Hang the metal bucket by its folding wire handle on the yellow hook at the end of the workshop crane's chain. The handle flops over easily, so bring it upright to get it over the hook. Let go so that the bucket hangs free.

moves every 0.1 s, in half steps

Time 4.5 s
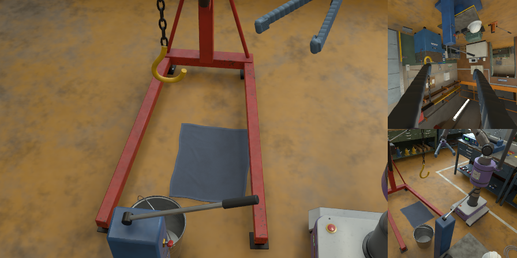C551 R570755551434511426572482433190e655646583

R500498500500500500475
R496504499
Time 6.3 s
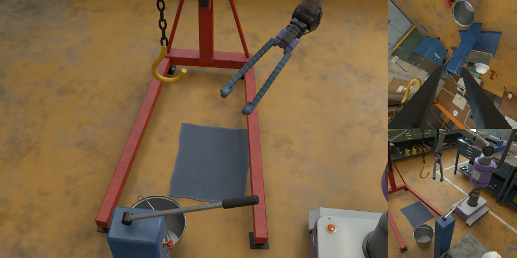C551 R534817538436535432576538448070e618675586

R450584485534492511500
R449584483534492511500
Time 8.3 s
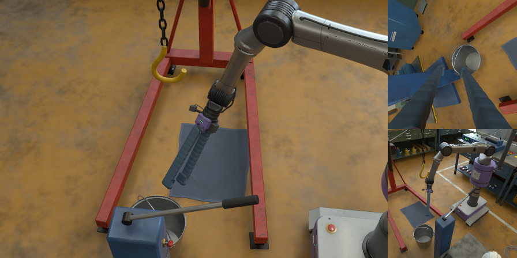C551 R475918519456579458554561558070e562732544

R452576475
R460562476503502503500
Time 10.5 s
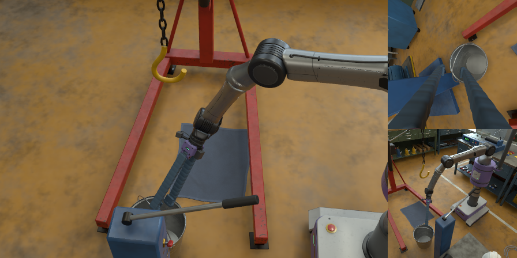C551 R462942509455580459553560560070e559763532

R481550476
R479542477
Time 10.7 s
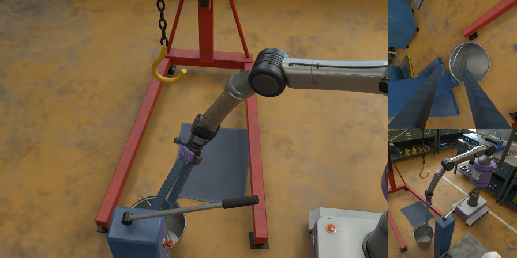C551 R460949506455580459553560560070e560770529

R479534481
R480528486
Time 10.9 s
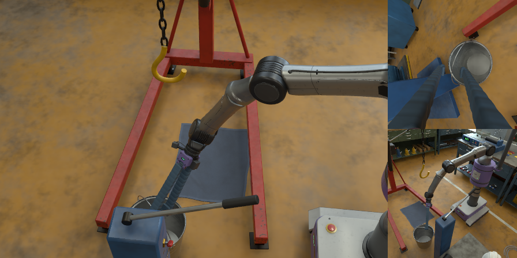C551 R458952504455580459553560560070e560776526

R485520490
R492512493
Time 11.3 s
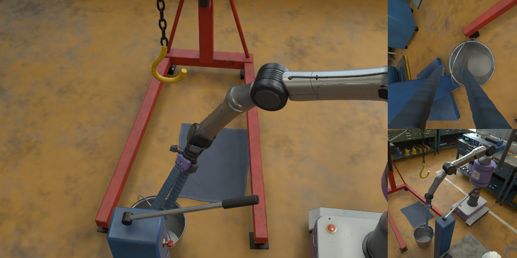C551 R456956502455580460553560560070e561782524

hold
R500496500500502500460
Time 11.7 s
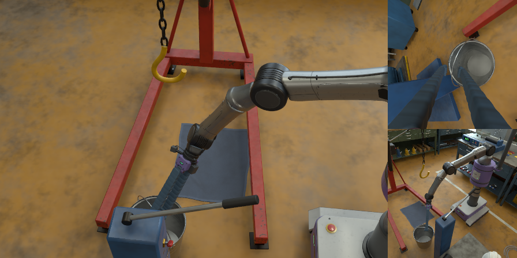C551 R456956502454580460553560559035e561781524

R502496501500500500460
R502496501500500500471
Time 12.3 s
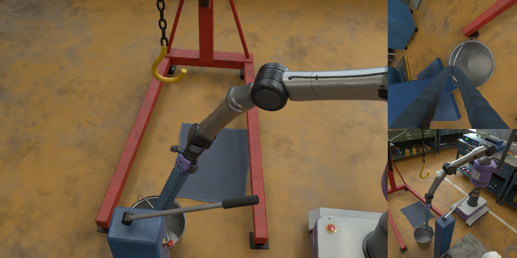C551 R456956502455580460554560559000e561782524

hold
R500488500
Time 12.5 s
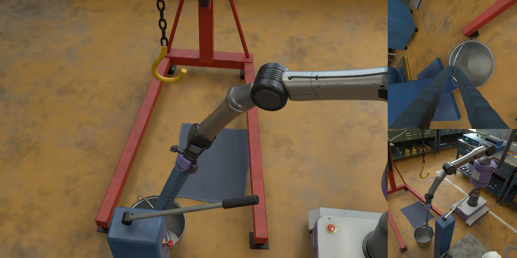C551 R456956502455580460554560559000e561782524

R500478500
R498464499
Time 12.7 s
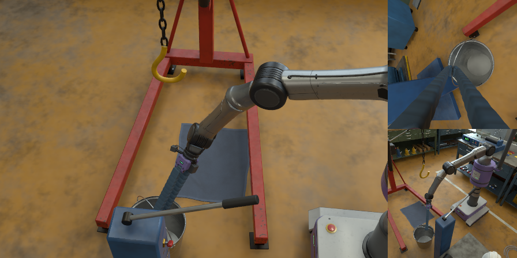C551 R456954502455580459554560559000e561780524

R499454502
R503438503
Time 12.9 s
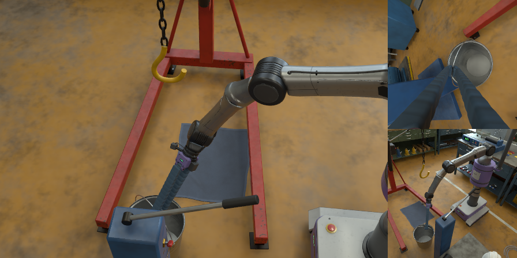C551 R456950502454579460554560559000e560776525

R506426502
R507412503502500501500
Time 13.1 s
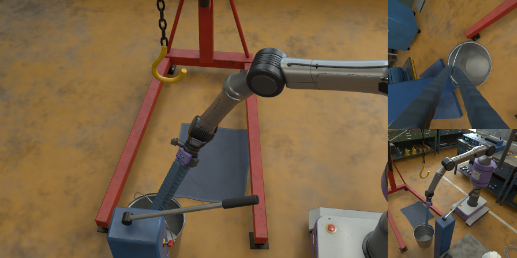C551 R456942503454579460554561559000e558767526

R513406500500502500500
R517396500500504500500
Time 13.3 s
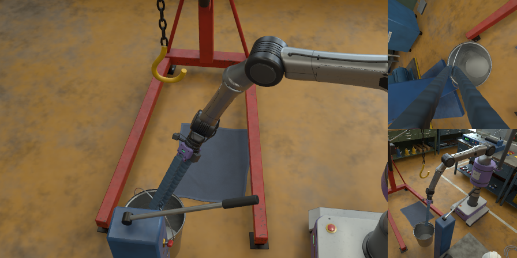C551 R458933503452579461555561558000e556756526

R521388501501506498500
R525384503501508498500
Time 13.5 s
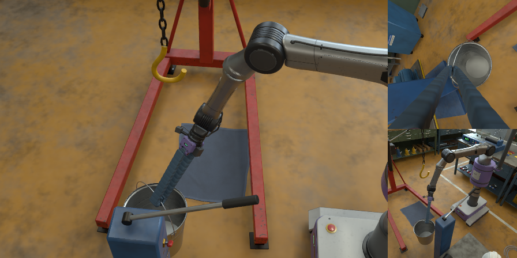C551 R460921503451579464557561556000e555742526

R529384502499510497500
R533386504498510499500
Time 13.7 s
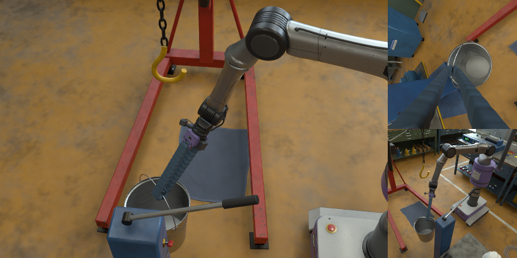C551 R463910504449579466559561553000e555728526

R533388504498512499500
R535388504498514499500
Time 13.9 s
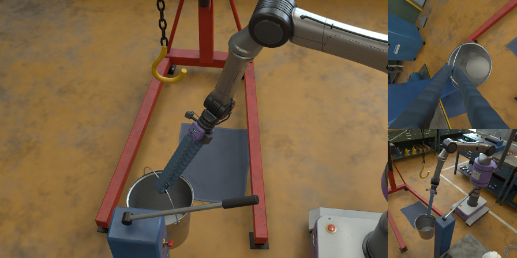C551 R465901504448579468561561550000e556715526

R539388504501512498500
R541390505499512497500
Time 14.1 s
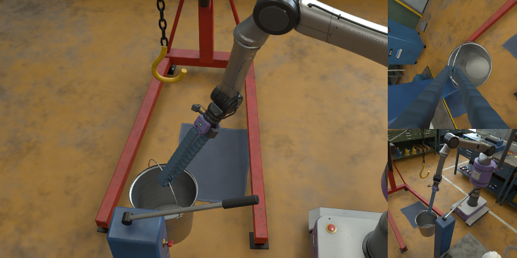C551 R471887505446579472565561546000e559703524

R541392505499514497500
R542392507498514499500
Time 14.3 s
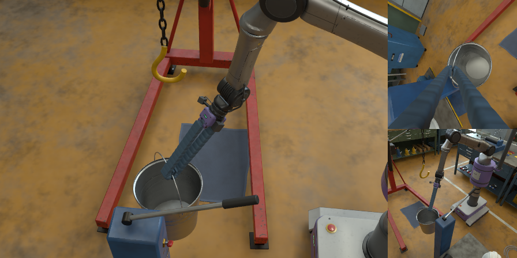C551 R475876506444579475568561541000e562691523

R544390508500514500500
R546392509500514500500
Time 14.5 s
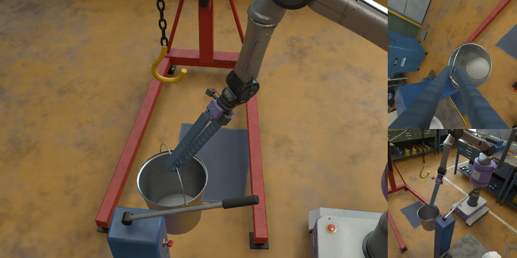C551 R480865507442579479570561537000e566679521

R545394506499512497500
R545394506499512497500
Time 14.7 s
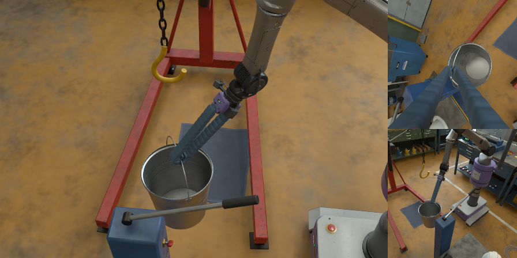C551 R484855508442579481572561533000e571668519

R546392509500514500500
R543392510502516501500
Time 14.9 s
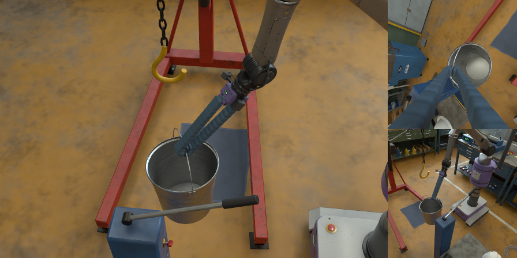C551 R489844509440579485574561529000e578657517

R542392507500514500500
R541392505498514499500
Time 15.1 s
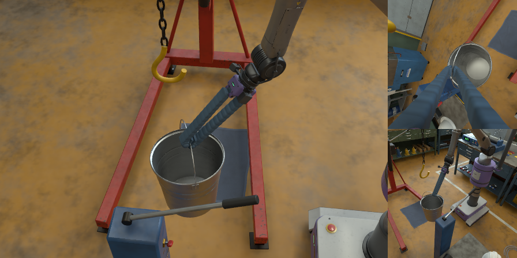C551 R493836509440579488575561526000e585647513

R540390508498514499500
R537390510502514501500
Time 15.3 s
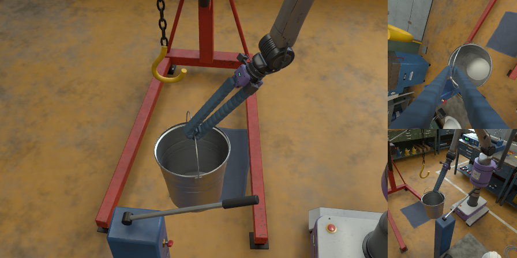C551 R498822511440579491577561520000e593637510

R535388509503516499500
R529388507500514500500
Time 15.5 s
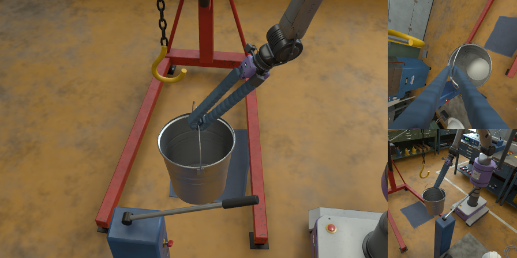C551 R501810512439579496578561515000e602628506

R526388505500512500500
R520394510500512500500
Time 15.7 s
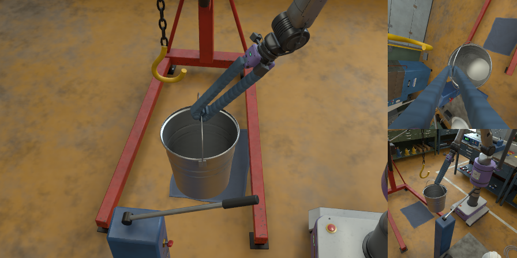C551 R504799513439579498579561511000e612620502

R515402506502508501500
R507412503501506503500
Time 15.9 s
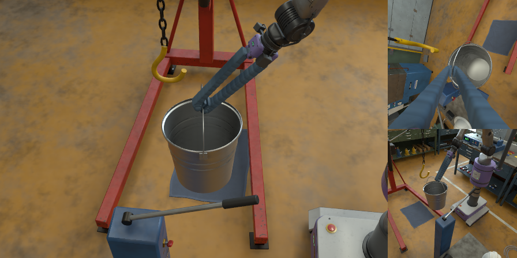C551 R505792513440580499579560509000e621614499

R505424504501504503500
R504436501
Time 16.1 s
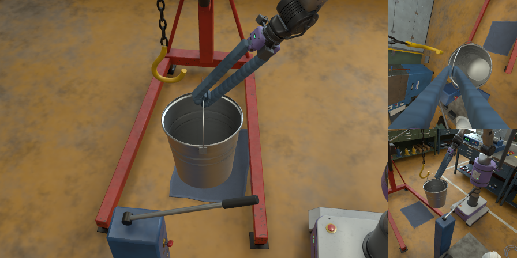C551 R505783513439579500579561508000e628610497

R501444503502502501500
R498448506
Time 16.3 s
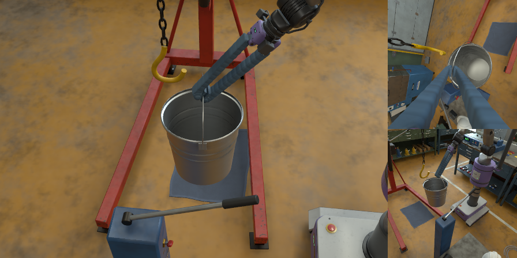C551 R505779514439580501579560508000e632608495

R497454501
R499460502
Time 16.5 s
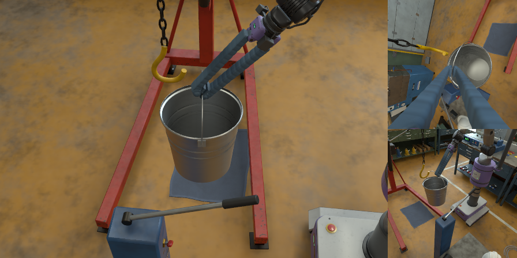C551 R504775513439579501579560508000e635607495

R501464503
R499468502
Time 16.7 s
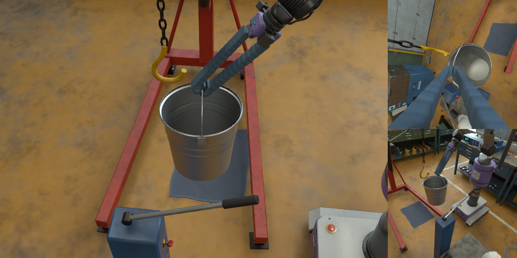C551 R504772514439579501579561508000e637606494

R499470502
R500474500
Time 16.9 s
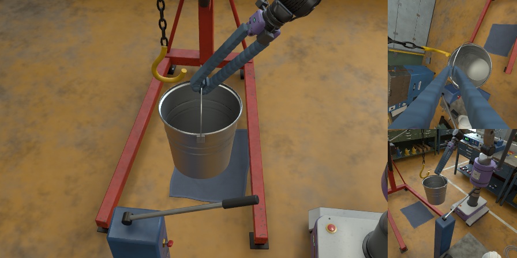C551 R504770514439579501579561508000e638605494

R500476500
hold
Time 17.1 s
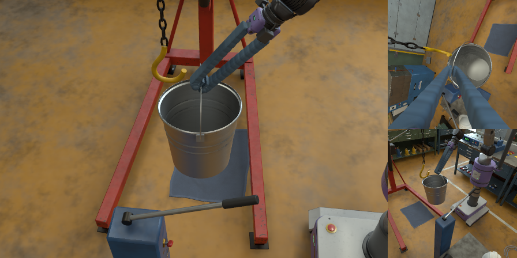C551 R503769514439579501579561508000e639605494

hold
hold
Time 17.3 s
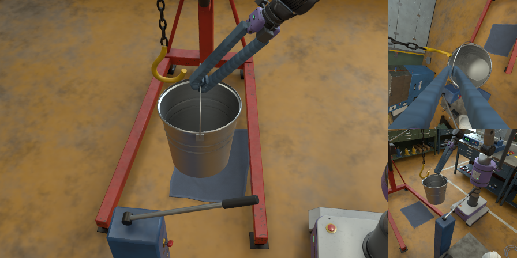C551 R503769514439579501579561508000e639605493

hold
hold
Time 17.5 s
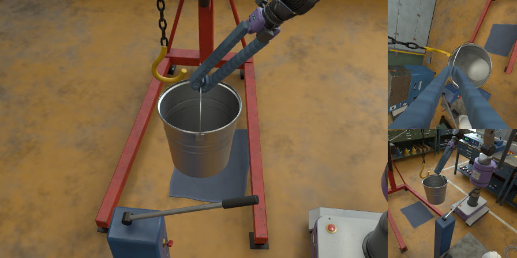C551 R503769514439579501579561508000e639605493

hold
R504492500
